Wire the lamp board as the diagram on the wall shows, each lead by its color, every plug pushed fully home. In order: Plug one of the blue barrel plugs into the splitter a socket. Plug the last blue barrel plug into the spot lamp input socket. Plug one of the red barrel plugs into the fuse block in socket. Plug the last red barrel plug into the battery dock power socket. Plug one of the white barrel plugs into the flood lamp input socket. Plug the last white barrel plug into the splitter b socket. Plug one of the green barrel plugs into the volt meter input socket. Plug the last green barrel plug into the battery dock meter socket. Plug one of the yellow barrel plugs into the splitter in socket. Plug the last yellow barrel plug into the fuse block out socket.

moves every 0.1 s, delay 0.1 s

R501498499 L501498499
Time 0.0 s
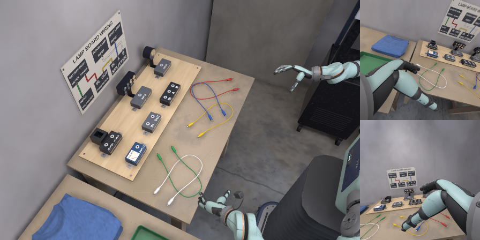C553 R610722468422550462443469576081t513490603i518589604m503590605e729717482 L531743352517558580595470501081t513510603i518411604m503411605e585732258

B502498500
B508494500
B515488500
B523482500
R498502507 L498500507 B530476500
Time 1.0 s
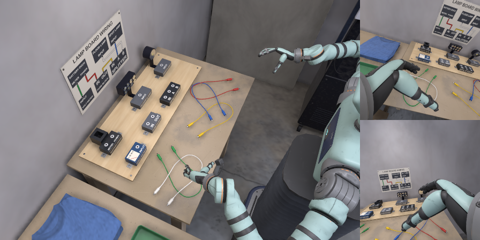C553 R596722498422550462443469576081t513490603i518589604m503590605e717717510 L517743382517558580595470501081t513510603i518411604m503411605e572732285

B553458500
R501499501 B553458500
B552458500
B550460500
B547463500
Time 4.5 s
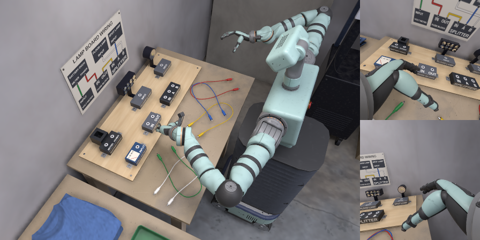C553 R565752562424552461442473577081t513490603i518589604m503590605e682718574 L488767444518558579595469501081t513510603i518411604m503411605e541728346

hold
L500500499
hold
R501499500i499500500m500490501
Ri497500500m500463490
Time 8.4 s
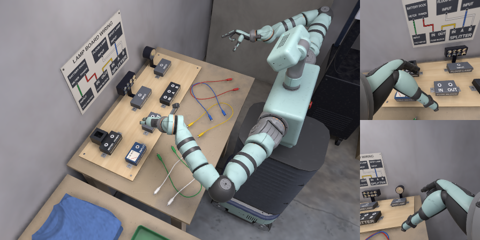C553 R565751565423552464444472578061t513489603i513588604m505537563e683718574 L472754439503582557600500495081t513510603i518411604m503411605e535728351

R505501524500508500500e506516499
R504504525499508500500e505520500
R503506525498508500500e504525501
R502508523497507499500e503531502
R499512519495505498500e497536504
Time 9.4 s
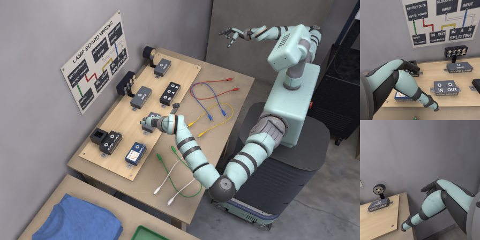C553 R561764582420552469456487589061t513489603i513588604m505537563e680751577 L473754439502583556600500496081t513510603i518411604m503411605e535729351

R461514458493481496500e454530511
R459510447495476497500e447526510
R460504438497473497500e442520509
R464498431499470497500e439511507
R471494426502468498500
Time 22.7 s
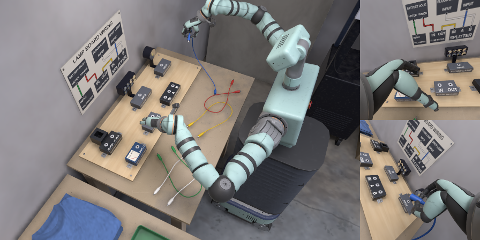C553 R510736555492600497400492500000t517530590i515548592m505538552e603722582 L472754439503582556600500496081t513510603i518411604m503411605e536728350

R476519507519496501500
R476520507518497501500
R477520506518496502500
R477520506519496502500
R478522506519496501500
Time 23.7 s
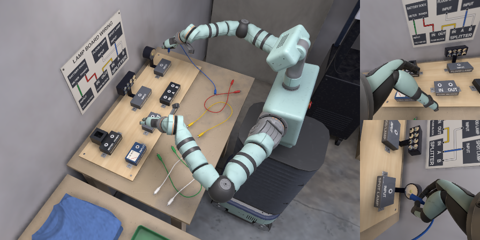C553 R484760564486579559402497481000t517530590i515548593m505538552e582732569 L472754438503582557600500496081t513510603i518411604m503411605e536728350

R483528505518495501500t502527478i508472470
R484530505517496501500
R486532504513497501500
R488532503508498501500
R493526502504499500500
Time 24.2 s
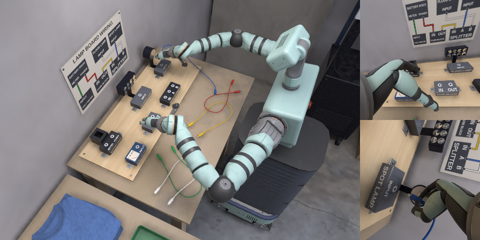C553 R475774566482560578403503475000t517530589i515548592m505538552e576741561 L472754438503582557600500496081t513510603i518411604m503411605e536728350

R498518501
R501510501t503526481i508472473
R502504501t502523485i507474477
Rt501519488i506476481m500501498
Rt500516491i505479485
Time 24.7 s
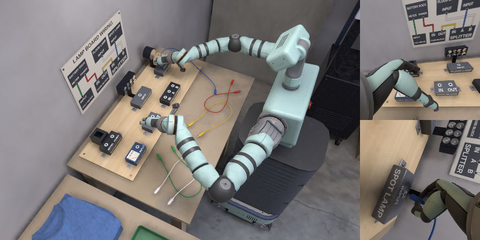C553 R472784567481558580403504474000t517530590i515548592m505538552e574746557 L472754438503582557600500495081t513510603i518411604m503411605e536728350

Rt499513493i504482488m500500499
Rm500500501
hold
hold
hold
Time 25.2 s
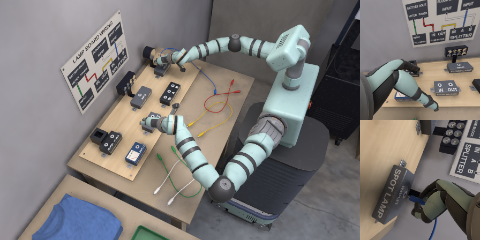C553 R472784567481558580403504474002t515528590i515547592m505538551e574746557 L472754438503582557600500495081t513510603i518411604m503411605e536728350

R502500500503500502500
R503502500506500504500
R503502500507500504500
R502502500506500503500
R502504500504500502500
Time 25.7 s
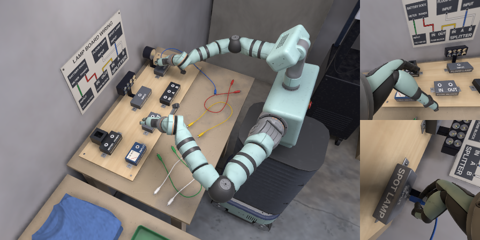C553 R473784567479551583403502474002t515528590i515547592m505539551e575748557 L472754438503582557600500495081t513510603i518411604m503411605e536728350

R502505500
R502506500t503518490i505480485m500499501
R502506502t504521488i505478482
R501506503t505524485i506476479
Rt506526483i507474476
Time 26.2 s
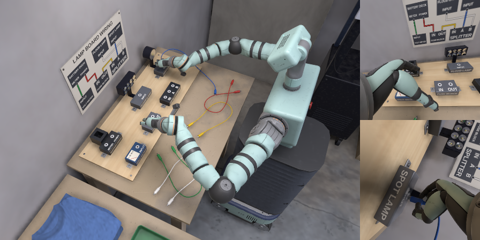C553 R473786567478547585403501474002t513528590i515547592m505538552e574750556 L473754438502582557600500496081t513510603i518411604m503411605e536728351

Rt507528479i508473472
Rt507529478i508472471
R502505503
R502502503
R502498502
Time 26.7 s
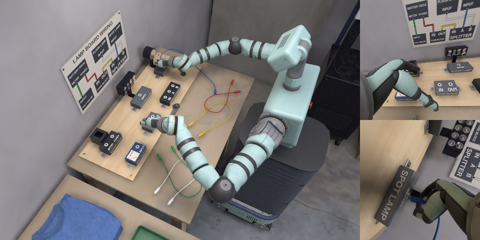C553 R473786567478547585403501474001t512530589i515548592m505538552e574750556 L473754438502582557600500496081t513510603i518411604m503411605e535729351

R503498501
R504499500
R504501499
R503503500
R502505500
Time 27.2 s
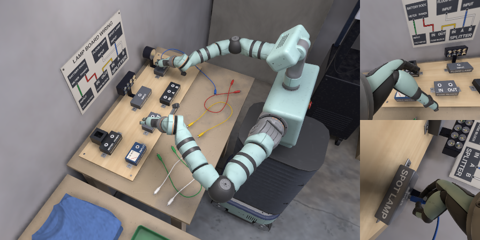C553 R473785567478547585403501475000t514530590i515548592m505538552e575750557 L472754438503582557600500495081t513510603i518411604m503411605e536728351

R502506500
hold
hold
R502502502
R502498502e499495500
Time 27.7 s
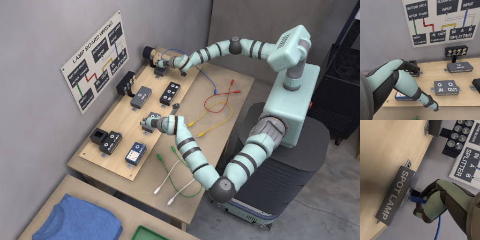C553 R473786566478547585403501474000t512531590i515549593m505538552e575750557 L473754438502582557600500496081t513510603i518411604m503411605e535728351

R499498504
R497499505
R499501502t506525480i508472476
R500503501t507527477i508470473
R501504501
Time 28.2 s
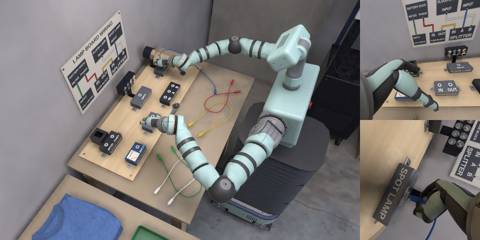C553 R472785568478548585403501474000t513531590i515548592m505538552e574749556 L473754438502582557600500495081t513510603i518411604m503411605e536728351

R501505501
R501505502i508470472
R501505502
hold
hold
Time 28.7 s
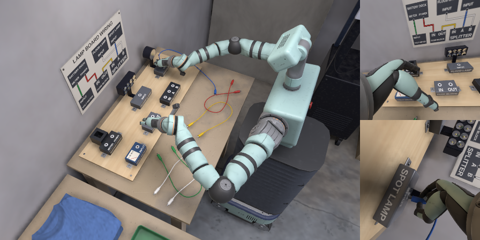C553 R472786567478547585403501475000t511531589i515549592m505538552e574749556 L473754438502582557600500496081t513510603i518411604m503411605e536728351

R502501502
R502498502
R504497502
R506498502
R506500501
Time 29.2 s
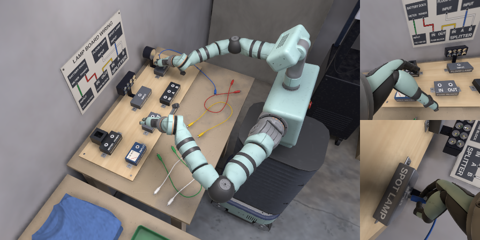C553 R472785568478548585403501474000t513531589i515549592m505538552e574749557 L472754439503582557600500495081t513510603i518411604m503411605e536728351

R504502500t506524481i507472475
R502504500t507526479i508470472
R502505500
R502505501
hold
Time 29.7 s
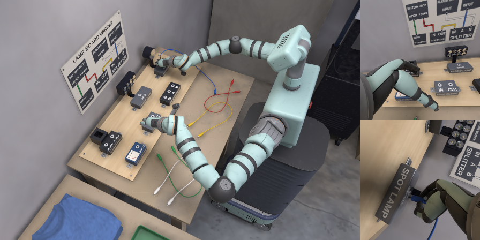C553 R473786568478547585403501475000t512532589i515549592m505538552e575749557 L473754438502582557600500495081t513510603i518411604m503411605e536728350

hold
R502501501
R502498501
R500498499
R498498496
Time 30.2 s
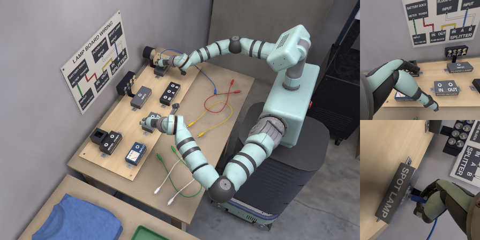C553 R473785568478548585403501475000t513532589i515549592m505538552e575749557 L472754438503582557600500495081t513510603i518411604m503411605e536728351

R499500495
R501502498t507525481i508471473
R502503500t506522485i507473478
R501503500t506523484i507472477
R501503500t507525481i508471474
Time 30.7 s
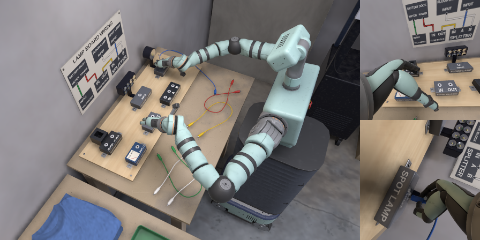C553 R472786567478547585403501475000t513531589i515549592m505538552e574749556 L472754438503582557600500495081t513510603i518411604m503411605e536728350

Rt508526479i509470471
hold
hold
R502499501
R503496502
R503494502
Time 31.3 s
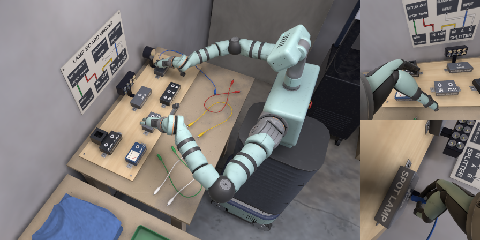C553 R472786567478548585403501474000t513531589i515549592m505538552e574749556 L472754438503582557600500496081t513510603i518411604m503411605e536728351

R503492502
Rt505524483i507472475
R502496499t503518488i505480485
Rt503520485i505479482
Rt503519487i505481484m500501499
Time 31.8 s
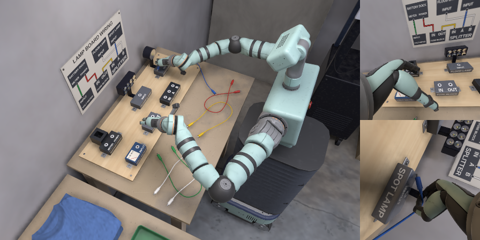C553 R473784567478548585403501474000t515534589i516541590m505538552e575749557 L472754438503582557600500495081t513510603i518411604m503411605e536728350

Rt502516490i504484487
Rt502514492i503486489
hold
R502496500m500499501
R503486499
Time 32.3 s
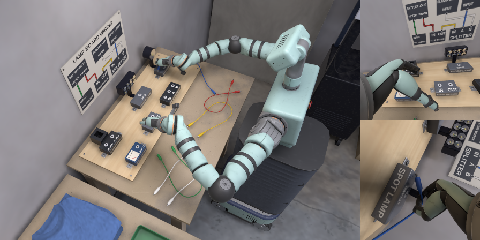C553 R473784567478548585403501474000t515534589i516541591m505539551e575749557 L472754438503582557600500495081t513510603i518411604m503411605e536728350

R506475496499500500500
R512468489494500499500e504483510
R517466483489501498500e506481512
R519473482485501497500t502517489i504483486
R518481482482502497500t503520486i505481483
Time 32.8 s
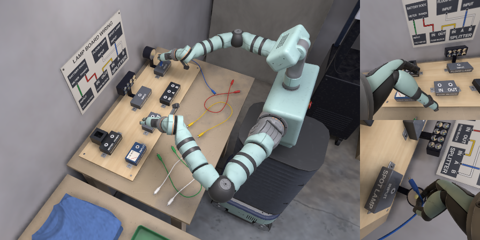C553 R478771561480557579403500475000t515534590i516541591m505538552e577742562 L472754438503582557600500495081t513510603i518411604m503411605e536728350

R517487482482502497500t504522483i506479479
R518491481482502497500t504524480i506478476
R519494481481502497500t505526477i507476473
R519495481481501497500t506527475i508476471
R519497481481501497500
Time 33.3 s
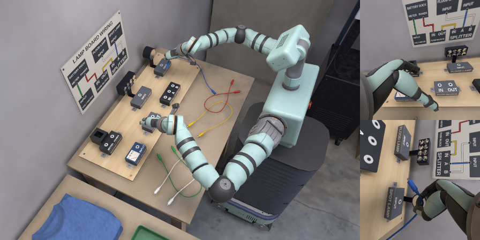C553 R487767550485582556402497478000t515535590i516541591m505538552e580739566 L472754438503582557600500495081t513510603i518411604m503411605e536728350

R520499482481502496500t506527475i508475471
R519500482482502496500
R512500489488501498500i508475470
R505500496
hold
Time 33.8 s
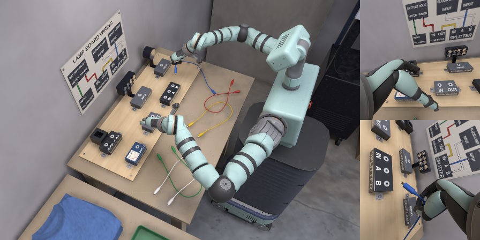C553 R495767541490594532402496481000t515535590i516541591m505538552e584740570 L472754438503582557600500495081t513510603i518411604m503411605e536728350

hold
hold
hold
hold
hold
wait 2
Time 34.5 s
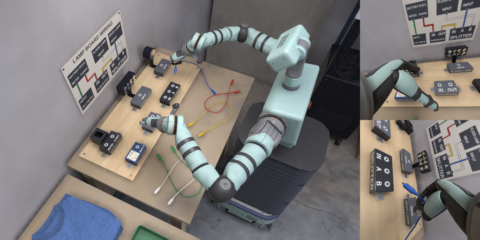C553 R495767541490594531402496481000t515535590i516541591m505538552e584740570 L472754438503582557600500495081t513510603i518411604m503411605e536728350

hold
hold
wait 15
R511497494498501500500
R519496486494502500500
R522497483489503500500
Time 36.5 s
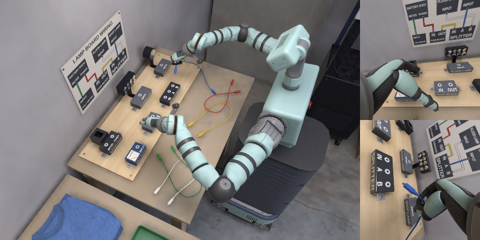C553 R495767540490595531402496481000t515535590i516541591m505538552e585740571 L472754438503582557600500495081t513510603i518411604m503411605e536728350

R522499482485504499500
R520501484484505499500
R519503484483505499500
R518504484483504499500
R518506484483504499500
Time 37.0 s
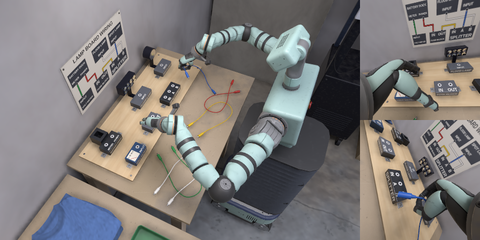C553 R506768530492599509401493490000t515535590i516541591m505538552e590743575 L472754438503582557600500495081t513510603i518411604m503411605e536728350

R517509485483505499500
R517511486483505499500
R516513488483505500500
R514516490483505500500
R513518492483504499500
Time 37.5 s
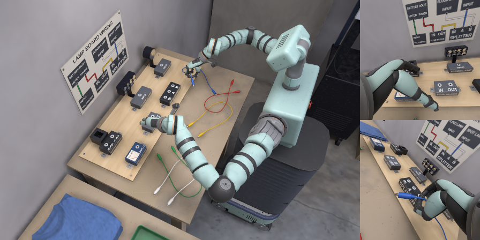C553 R516774520492596474400493502000t515535590i516541591m505538552e598752578 L472754438503582557600500495081t513510603i518411604m503411605e536728350

R512520494483504499500
R511521497484505499500
R510522499484505500500
R508524501483505500500
R507526503484505500500
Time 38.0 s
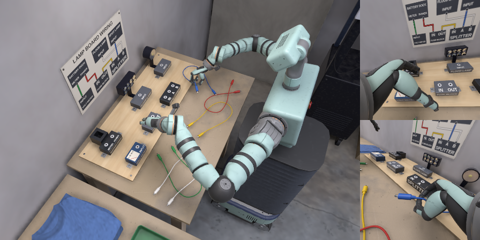C553 R521785516490584446401496513000t515535590i516541591m505538552e609766579 L472754438503582557600500495081t513510603i518411604m503411605e536728350

R507529506488503499500
R506530508493502500500
R504525507497501500500
R503518506
R502508503500500500500
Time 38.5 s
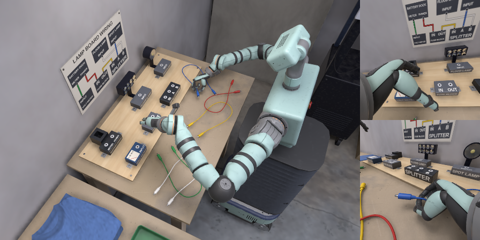C553 R524800518487572432402500519000t515535590i516541591m505538552e620777576 L472754439503582557600500495081t513510603i518411604m503411605e536728351

hold
R501499500
hold
hold
hold
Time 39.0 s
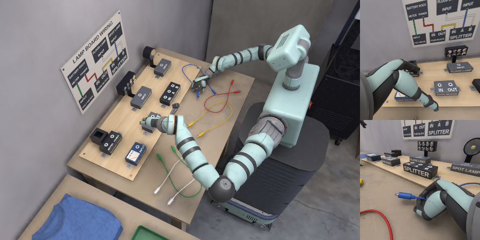C553 R524803519487572432402500519000t515535590i516541591m505538552e620778576 L472754438503582557600500495081t513510603i518411604m503411605e536728351

hold
R501497500t505524482i506477478m500500501
R501496500t501505503i500495503m500499504
R501495500t499477514i497524513m500499508
R501494500t499466512i496536511m500499506
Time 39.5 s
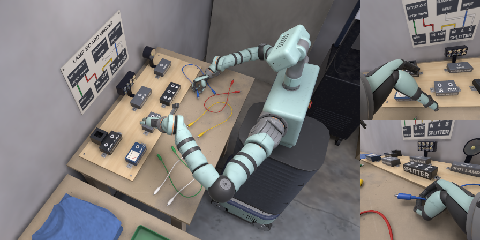C553 R524803519487572432402500519000t514535591i516541593m505537554e620778576 L472754438503582557600500495081t513510603i518411604m503411605e536728351

R501494501t498466507i497543504m500500504
R501494501t499479501i500527499m500500504
R501494500i501509499
R502494500i501498501
R502486503i500496501
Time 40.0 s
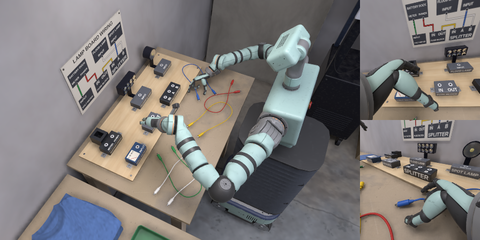C553 R524800519487572432402500519049t513499604i513585603m506536562e620777577 L472754439503582557600500496081t513510603i518411604m503411605e536728351

R502477506
R503473507i500498500
R503473508
R503472508
R502474507
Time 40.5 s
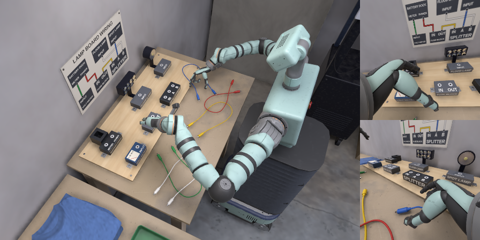C553 R525789522487572432402500519048t513498603i513581604m505536563e620770580 L472754439503582557600500495081t513510603i518411604m503411605e536728351

R502484504
hold
hold
hold
hold
R500487498500497500500t500501499i500498497e494498500
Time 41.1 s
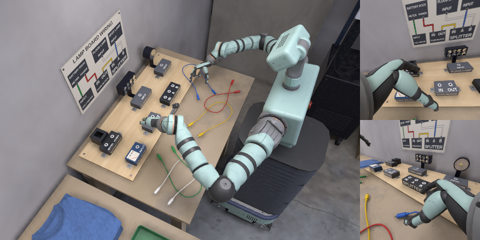C553 R525783524487572432402500519048t513498603i513580604m505536563e620765583 L472754439503582557600500495081t513510603i518411604m503411605e536728351

R498478496500494500500t500506494i500492490e489492500
R494485495500489500500t500512487i500489487
R491498495500484500500t500511488i500490490
R491509496500483500500t500509493i500497496
R493516497499483500500t499502497i500497499
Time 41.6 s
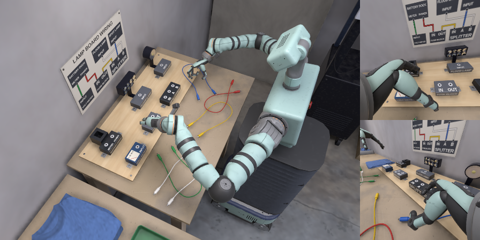C553 R522778522501572431400500499029t513510592i513567591m505536563e613763581 L472754438502582557600500496081t513510603i518411604m503411605e536728351

R496520497500483500500t500502499i500499500
R498520497500483501500t500508499i501491498m500500498
R499520495500484501500t500502500i500498500m500501500
R501521494500487501500t501507499i501492498m500500499
R502519494500492500500t500498500i499503501m500500501
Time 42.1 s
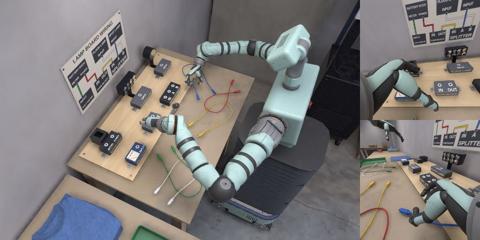C553 R521790520522572434405500468021t513516590i514562591m505537562e604769575 L472754439503582557600500496081t513510603i518411604m503411605e536728350

R502515494501496500500
R502508496
Ri500502500
hold
hold
R505503491t501504500i501495500
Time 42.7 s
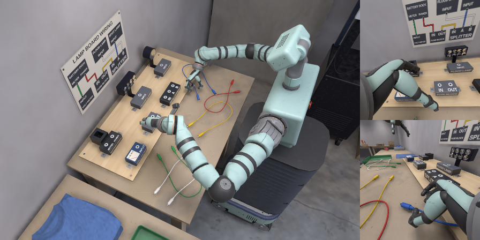C553 R521796518526572436407500463024t513515590i513565591m505536563e602772572 L472754438503582557600500495081t513510603i518411604m503411605e536728350

R509508483
R509512483i500495500
R506514488499499500500t500502500i500495500
R504512493i500495500
R502508498t500502500i500495500
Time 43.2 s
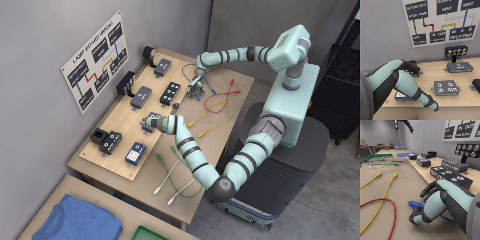C553 R524801511526572435407500462017t514519590i514559591m505536563e604776570 L472754438503582557600500495081t513510603i518411604m503411605e536728350

R501504500t501503500i501495500
Rt501504500i501495500
Rt501504500i501495500
Rt500504500i500495500
Rt500504500i500495500
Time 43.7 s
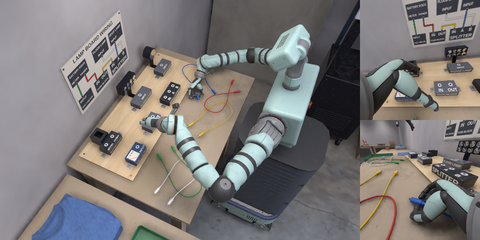C553 R524804511526572435407500462009t515523590i515551591m506536563e604778569 L472754438503582557600500495081t513510603i518411604m503411605e536728350

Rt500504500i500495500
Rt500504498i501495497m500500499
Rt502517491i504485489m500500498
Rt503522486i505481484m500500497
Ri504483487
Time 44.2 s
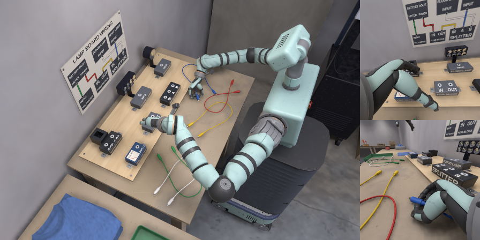C553 R524804511526572435407500462004t515525591i515547591m506537562e604778569 L472754438503582557600500495081t513510603i518411604m503411605e536728350

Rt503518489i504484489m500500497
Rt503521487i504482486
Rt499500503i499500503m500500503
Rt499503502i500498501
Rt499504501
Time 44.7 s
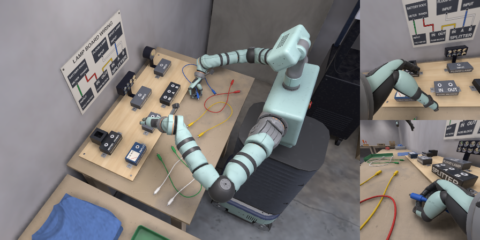C553 R524804511526572435407500462000t515533589i517541590m506537558e604778569 L472754438503582557600500495081t513510603i518411604m503411605e536728350

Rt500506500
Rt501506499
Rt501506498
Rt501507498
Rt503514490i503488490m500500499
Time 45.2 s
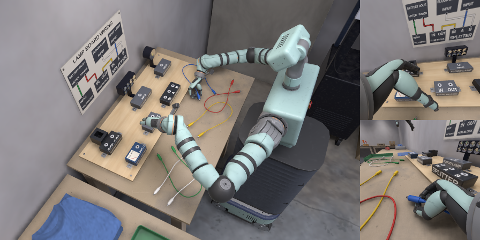C553 R524804511526572435407500462000t514534592i516542592m506537562e604778569 L472754438503582557600500495081t513510603i518411604m503411605e536728350

Rt506524480i506479480m500500497
Rt508529470i508474469
Ri508474470m500500497
Rt508528471m500500497
hold
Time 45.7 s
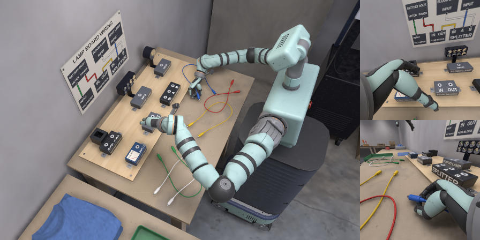C553 R524804511526572435407500462000t514537591i516543592m506537559e604778569 L472754438503582557600500495081t513510603i518411604m503411605e536728350

Rm500500497
hold
Rm500500497
hold
Rt508527472
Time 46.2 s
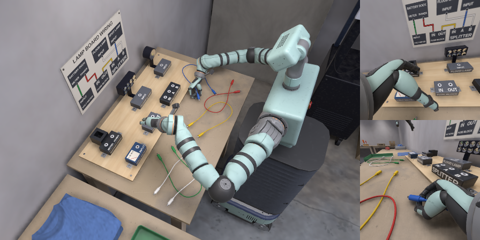C553 R524804511526572435407500462000t514537591i516543592m506537555e604778569 L472754438503582557600500495081t513510603i518411604m503411605e536728350

R501497501t505522487i504478486m500500501
Rt501495512i498506512m500500505
R502496500t494463514i496534514m499501506
R502495500t497458509i497541509m499500506
R502497500t497455500i498540501m500500504
